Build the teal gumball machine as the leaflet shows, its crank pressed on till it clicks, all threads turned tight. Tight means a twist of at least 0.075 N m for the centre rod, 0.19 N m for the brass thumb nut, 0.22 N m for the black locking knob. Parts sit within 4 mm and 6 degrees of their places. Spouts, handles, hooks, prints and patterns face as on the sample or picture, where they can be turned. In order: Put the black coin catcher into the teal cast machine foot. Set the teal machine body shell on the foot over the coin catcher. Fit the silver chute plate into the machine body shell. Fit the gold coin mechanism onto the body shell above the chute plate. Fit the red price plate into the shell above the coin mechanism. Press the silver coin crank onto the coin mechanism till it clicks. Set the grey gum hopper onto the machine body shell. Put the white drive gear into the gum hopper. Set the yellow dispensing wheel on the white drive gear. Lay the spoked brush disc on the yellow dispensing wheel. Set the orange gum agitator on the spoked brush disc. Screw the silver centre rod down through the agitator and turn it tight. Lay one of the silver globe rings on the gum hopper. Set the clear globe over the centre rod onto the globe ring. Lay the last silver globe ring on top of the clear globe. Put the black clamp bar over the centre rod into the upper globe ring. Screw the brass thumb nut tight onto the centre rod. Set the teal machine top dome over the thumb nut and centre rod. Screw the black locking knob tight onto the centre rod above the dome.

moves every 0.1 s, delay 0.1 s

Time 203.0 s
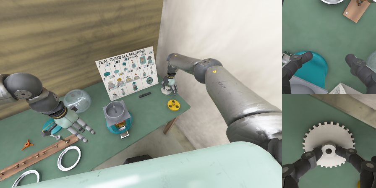C553 R557673394500600500587500451020t500480644i523580644m500518646r477580644e567568327 L417632297500600500417500556055t500538645i523397629m500465646r477398629e362536257

R500496498t500507498m500489496
R500490498t500504499i500499500m500493498
R500483499i500502499r500502498
R493476496i500504498r500504498
R485471490500499500500t500505498i500505498r500505497
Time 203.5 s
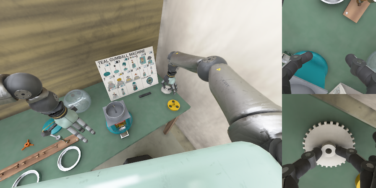C553 R557667393500600500587500451021t500479645i523579645m500518646r477578645e572562327 L417632297500600500417500556055t500538645i523397629m500465646r477398629e362536257

R473471485501498500500t500507498i500502499m500491497r500502499
R464475479500497500500t500508497i500499500m500489496r500499500
R458477476500497500500t500509497m500487495r500497501
R457477475500496501500t500510497i500497501m500486495
R458477475499496501500t500510496m500484494r500498501
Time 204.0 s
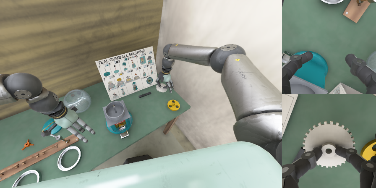C553 R539653383500600501589500455020t500480645i523580644m500518646r477580644e577552327 L417632297500600500417500556055t500538645i523397629m500465646r477398629e362536257

R459477476499497500500i500498501e487485503
R457478476500497500500e482479503
R457477475500496500500r500499501e482479503
R459477475499496500500e477479502
R459478475499496501500e476480501
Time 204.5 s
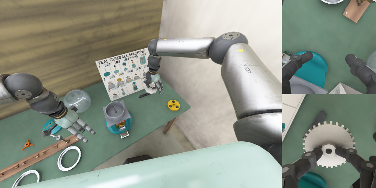C553 R516641370500600501592500461020t500480644i523578645m500518646r477578645e568542329 L417633297500600500417500556055t500538645i523397629m500465646r477398629e362537257

R459478476500497501500e475481500
R458477476500497500500e471480499
R459478475500496500500e470483498
R459479475499496500500e470483496
R458477475499496501500e467478493
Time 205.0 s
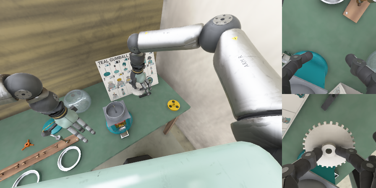C553 R493628357500600501594500467020t500480644i523578645m500518646r477578645e553531328 L417632297500600500417500556055t500538645i523397629m500465646r477398629e362536257

R458477475500496501500e467480492
R461478476500497500500e468485491
R465481478500497500500e469483489
R472485483e475484489
R481489488500498501500e483489492
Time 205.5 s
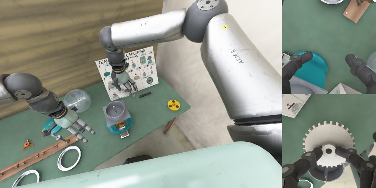C553 R471616345500600500596500473020t500480644i523578645m500518646r477578645e537521322 L417632297500600500417500556055t500538645i523397629m500465646r477398629e362536257

R491495493e491498497
Re497499499
R501501499
R501500499500500500500
hold
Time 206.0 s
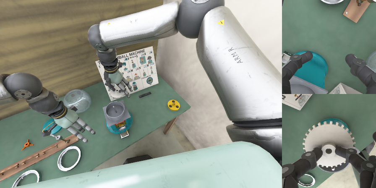C553 R467614343500600500597500474020t500480644i523578645m500518646r477578645e534519321 L417632297500600500417500556055t500538645i523397629m500465646r477398629e362536257

R500500493
R498501486
R496502477
R495503470499500501500
R495503466
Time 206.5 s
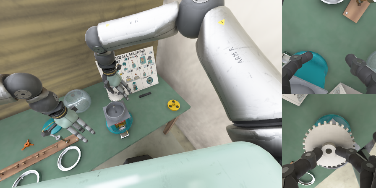C553 R466615335500600500597500474020t500480644i523578645m500518646r477578645e535519321 L417632297500600500417500556055t500538645i523397629m500465646r477398629e362536257

R495503467
R496505476
R498509487
R500508495
hold
